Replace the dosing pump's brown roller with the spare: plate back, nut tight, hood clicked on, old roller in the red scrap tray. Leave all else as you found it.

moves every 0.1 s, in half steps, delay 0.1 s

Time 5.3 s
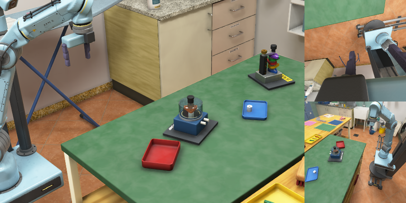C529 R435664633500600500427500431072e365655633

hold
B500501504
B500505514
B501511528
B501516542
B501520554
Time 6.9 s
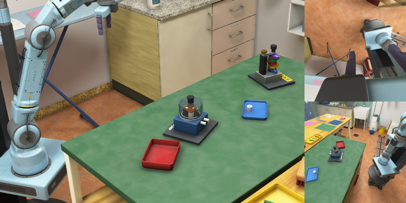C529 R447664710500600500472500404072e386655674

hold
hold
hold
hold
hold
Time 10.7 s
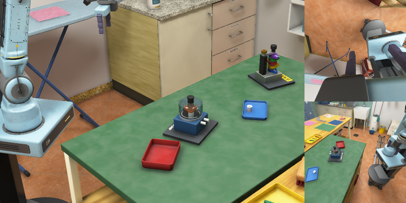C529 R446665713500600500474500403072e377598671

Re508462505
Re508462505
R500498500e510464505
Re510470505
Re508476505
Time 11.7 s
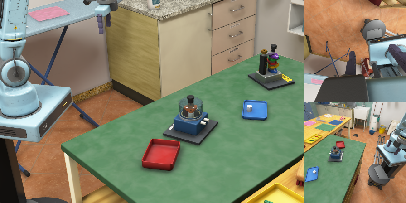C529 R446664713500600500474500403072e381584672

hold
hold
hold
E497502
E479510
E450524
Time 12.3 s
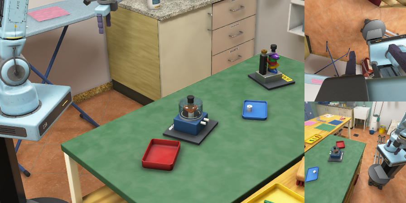C529 R446664713500600500474500403072e381583673

E423536
E412542
E425536
E453522
hold
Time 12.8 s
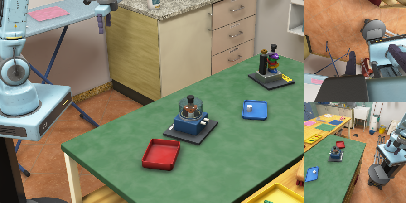C529 R446664713500600500474500403072e381583673

hold
hold
hold
hold
hold
R515498483500502500500
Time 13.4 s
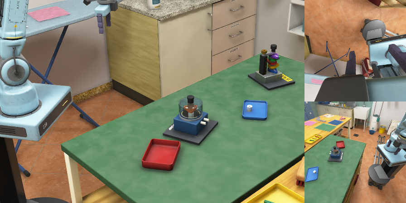C529 R446664713500600500474500403072e381583673

R531500464500504500500
R549506445500508500500
R558512435500510500500
R566516425500510500500
R565518424500508500500
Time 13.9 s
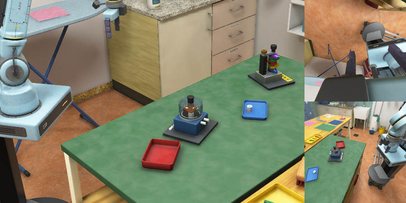C529 R458666700500600500468500405072e386584672

R566518425500508500500
R566518425500510500500
R566518427499510498500
R567516425499508498500
R567516425500508500500
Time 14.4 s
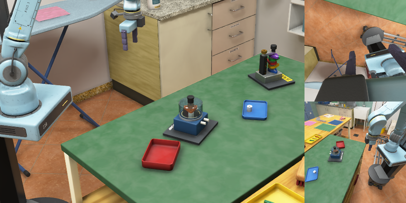C529 R476671679500600500461500408072e399589669

R567518425500510500500
R566518425499510498500
R567518425499510498500
R567518425500510500500
R569518424500508500500
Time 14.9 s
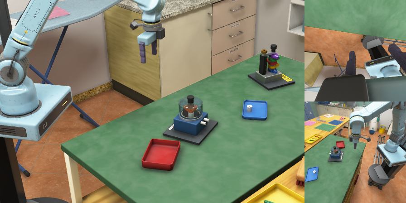C529 R496676656500600500452500412072e419600662

R567518425500508500500
R567518425499510498500
R569520424499510498500
R566520427500510500500
R552522441500508500500
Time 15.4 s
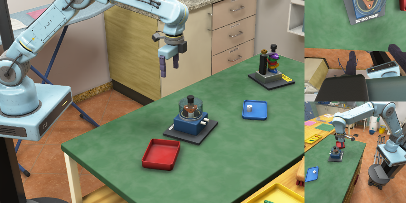C529 R515681636499600500444500417072e436616652

R539522457499506498500
R520514479
hold
hold
hold
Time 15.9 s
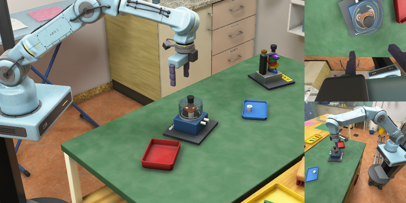C529 R520685630500600500442500418072e441623648

hold
R508504488500500500474
R517510472
R525520458
R525526454
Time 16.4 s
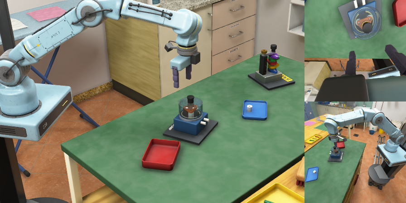C529 R523686626500600500442500418060e443626647

R522528462
R514526475
R505514492
R501504497
hold
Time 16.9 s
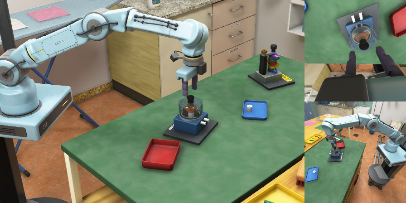C529 R527692619500600500442500418046e448636641

hold
R500516494500500500491
R498528488
R496534491
R496528495
R497524497
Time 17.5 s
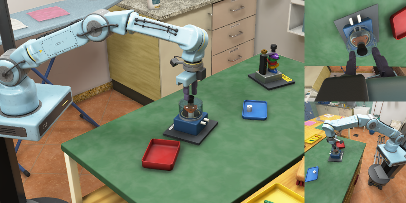C529 R526698618500600500442500418037e448637640

R498518494
R499510496
hold
hold
R500500500500500500463
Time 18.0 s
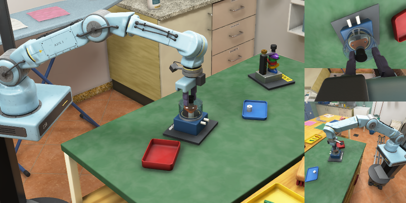C529 R526701617500600500442500418037e448637640

hold
hold
hold
hold
hold
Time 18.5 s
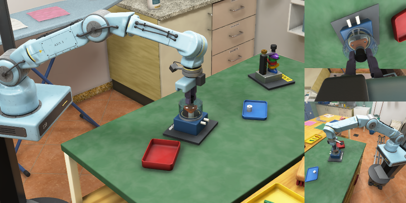C529 R526701617500600500442500418023e448637640

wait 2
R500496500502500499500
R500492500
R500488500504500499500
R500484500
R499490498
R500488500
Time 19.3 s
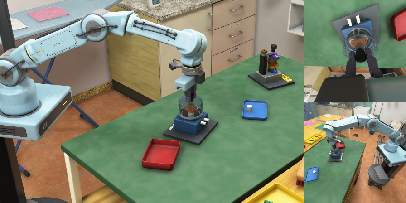C529 R526698617501600502442502418023e447637639

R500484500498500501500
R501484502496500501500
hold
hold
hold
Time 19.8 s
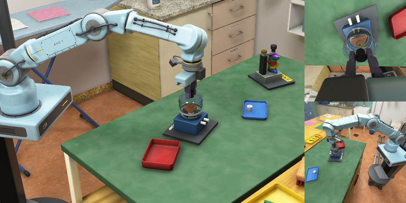C529 R526695617500600500442500418025e447636640

hold
hold
R500480500
R497458499
R490442495498504501500
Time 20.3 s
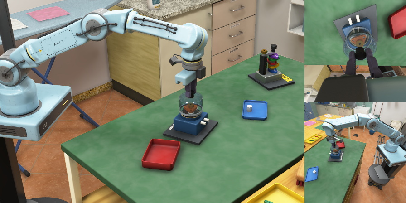C529 R526691617500600500442500418023e447635640

R477444492500508500500
R458468486500510500500
R440496478500512500500
R429512476500512500500
R418524471501512502500
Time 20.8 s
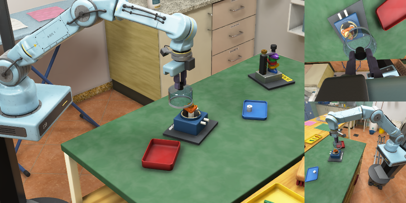C529 R513685612500600500435500424023e437620640

R411532468501512502500
R411538468500512500500
R409538469500514500500
R409536469500514500500
R411538468501512502500
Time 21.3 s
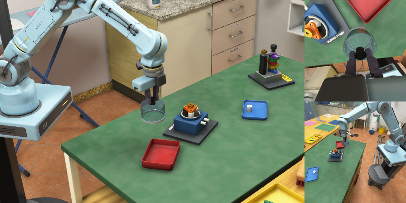C529 R488695603501600500426501433023e424607638

R411542470499514503500
R418550471498514501500
R438558479500512500500
R462558485501510502500
R484544493501506502500
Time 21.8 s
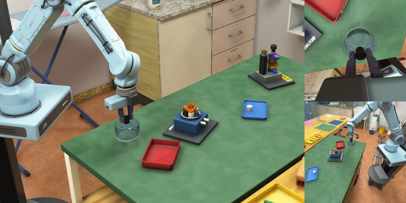C529 R470708597500600500419500442023e419604635

R496528500500502500500
R500518500
R500512500
R500506500
hold
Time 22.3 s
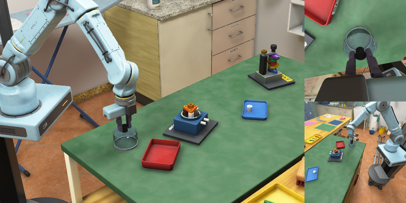C529 R469714596500600500418500443023e422607633

hold
R500502500500500500514
hold
hold
hold
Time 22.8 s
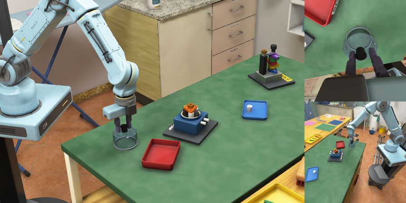C529 R469714596500600500418499443037e422607633

R500500500
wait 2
R503486501
R506470504500504500500
R515468505500518500500
R527472504500538500500
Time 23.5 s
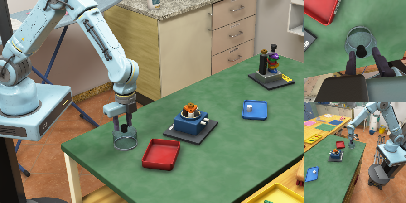C529 R470710597500600500416500445037e421605635

R552478508502566499500
R571482511502588499497
R578486513500598500500
R578486513500602500500
R574488514500600500500
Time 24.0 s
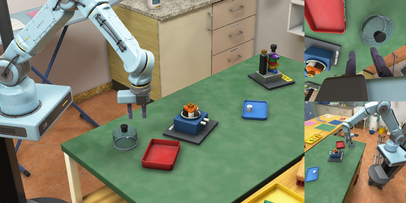C529 R487705600500600500401500516034e433614644

R573488512500600500500
R572488515499600498500
R570486516499602498500
R567486519500602500500
R565488520500600500500
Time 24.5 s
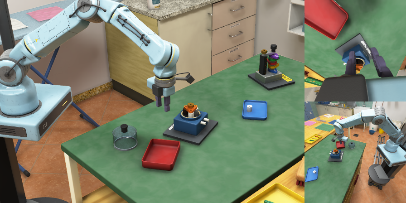C529 R504701603500600500447500585034e443625651

R562490523499600498500
R556494523499596498500
R542500520499580498500
R528506513499562498500
R513504506502534499500
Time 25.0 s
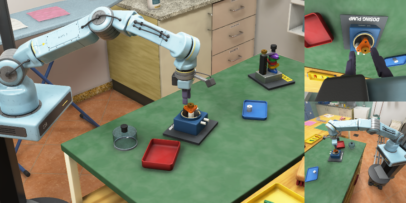C529 R521700610500600500538500592034e452643654

hold
hold
hold
hold
R500500500
R501504502
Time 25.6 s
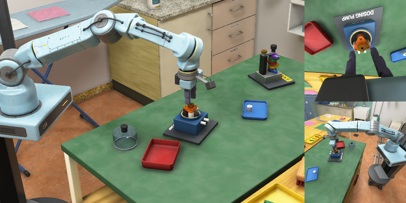C529 R522700610500600501547499588034e453643653

R501514504
R501522504
R501522504
R501518504
R504514505
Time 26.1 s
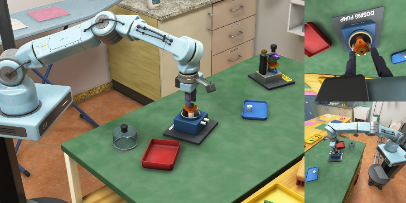C529 R522704611500600501547500588034e453645654

R504508505
R501504502
hold
hold
R501500502500500500466
hold
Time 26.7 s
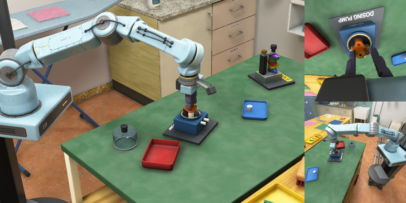C529 R522706612500600501547500588034e454646654

hold
hold
hold
hold
hold
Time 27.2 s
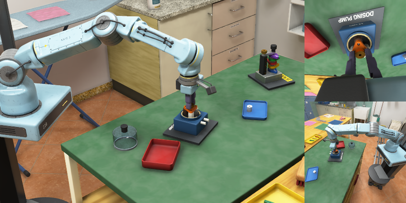C529 R522706612500600500547500588022e454646655

hold
R502500499500474500500
R506500498500444500500
R508500499500416500500
R511500500500396500500
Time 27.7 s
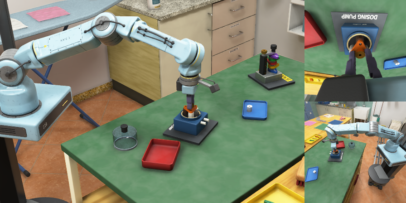C529 R523706612500600500511500599021e453645652

R511500502500388500500
R510500505500390500500
R509500507500388500500
R509500507500390500500
R505500509500390500500
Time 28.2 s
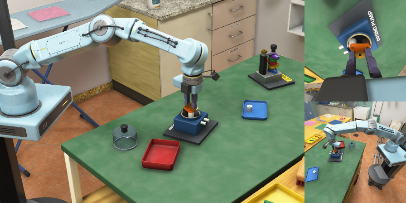C529 R526706613499600500425499567021e452644647

R504500511500388500500
R502500510500390500500
R500500511500388500500e496486500
R498500511500388500500
R495500510500388500500
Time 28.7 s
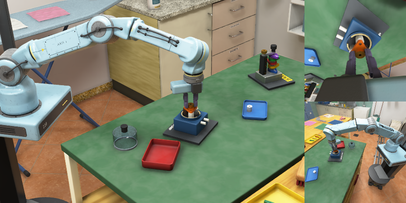C529 R526706615500600500409500458022e451641644

R495500508500390500500
R492500507500388500500
R491500505500388500500
R490500502500390500500
R489500500500390500500
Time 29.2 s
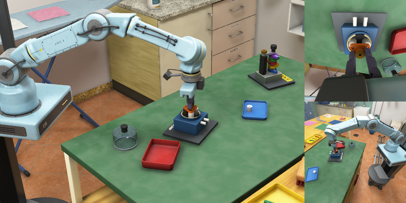C529 R524705617500600500491500400021e448636640

R490500497500388500500
R490500497500388500500
R492500495500392500500
R493500492500394500500
R495500491500394500500
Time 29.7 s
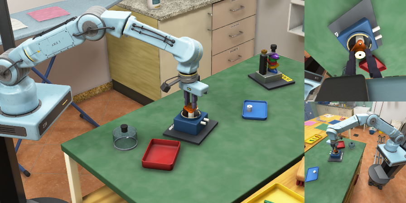C529 R522705616500600500582500442021e444633634

R496500491500396500500
R498500490500394500500
R500500489498394501500
R503500490498408501500
R503500492500424500511
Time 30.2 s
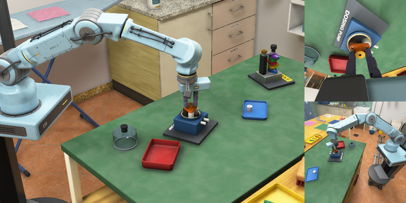C529 R521705614500600500597500526021e443634629

R502500495500452500500
R501500497500480500500
hold
hold
hold
R496500501500528500500
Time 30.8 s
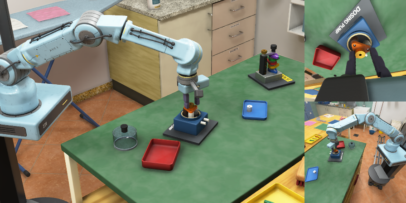C529 R521705613500600500584500553033e443635626

R491500504500556500500
R492500507500578500500
R496500512500594500500
R501502515500600500500
R503500514500606500500
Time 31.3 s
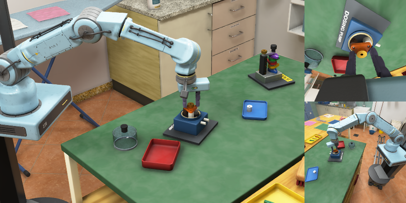C529 R520705615500600500600500492033e443632631

R505498513500608500500
R509498512500608500500
R510500509500606500500
R511502506500610500500
R513500506500612500500
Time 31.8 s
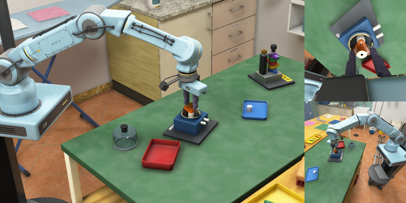C529 R522705618500600500545500411033e446633638

R516500502500610500500
R516500498500612500500
R513500495500612500500
R512502493500612500500
R512500491500612500500
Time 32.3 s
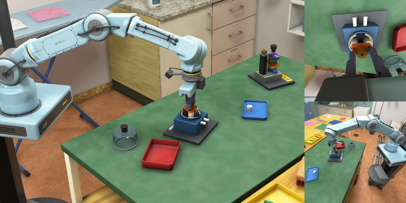C529 R526705618500600500454500411033e449638642

R508502488500612500500
R506500487500612500500
R503500486500610500500
R501500485500610500500
R496500484502610499500
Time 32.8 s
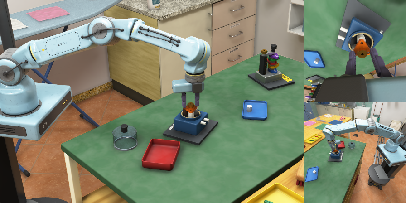C529 R528705615500600500400500497033e452644644

R493500488502610499500
R491500488500612500500
R490500491500612500500
R486500492500610500500e504498526
R485500495500612500500
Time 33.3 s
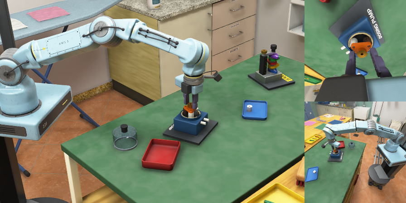C529 R526705611500600500448500585033e453645646

R485500499499612498500
R488502502500600500500
R493500509500576500467
R497502508500548500500
R500500504500520500500
